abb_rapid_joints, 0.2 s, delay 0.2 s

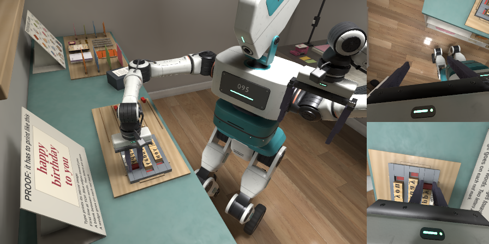R joints 91 31 -88 77 -90 93 -18, 548 -186 44, 0 0 -100, 89 -45 0, 29. L joints 155 56 -104 109 -41 115 -120, 279 265 335, 0 0 -100, 0 -100 0, 128. Torso joints 256. Base. Camera 928 330 779, -61 -48 -63, -64 76 5
T_ROB_R: MoveAbsJ [91.1,31.3,-87.9,76.7,-89.6,92.9,-18.0], vmax, fine, tool0;
T_ROB_R: g_MoveTo 28.8;
T_ROB_L: MoveAbsJ [154.6,55.9,-103.8,108.6,-41.2,115.4,-120.2], vmax, fine, tool0;
T_ROB_L: g_MoveTo 128.0;
Set_torso [256.4];
Set_base [0.0,0.0,0.0];

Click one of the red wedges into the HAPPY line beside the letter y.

T_ROB_R: MoveAbsJ [91.6,31.5,-87.6,77.2,-89.3,93.4,-17.7], vmax, fine, tool0;
T_ROB_R: g_MoveTo 0.0;
T_ROB_L: MoveAbsJ [154.8,55.9,-103.7,108.6,-41.1,115.5,-120.2], vmax, fine, tool0;
Set_base [-0.2,0.0,0.0];
